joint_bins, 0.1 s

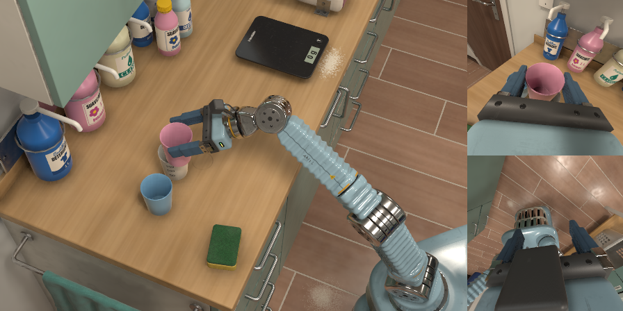R joints -21 9 2 71 -20 107 19, 425 -202 908, 0 0 -100, 0 -100 0, 94. L joints 46 2 25 54 -63 59 -140, 401 688 1081, 34 87 -35, 93 -36 0, 70. Torso joints 240. Camera -477 883 2303, 53 -20 -82, -36 -93 -1

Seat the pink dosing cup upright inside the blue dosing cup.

128 128 128 128 128 128 128 255 130 135 125 117 125 131 127 176 128
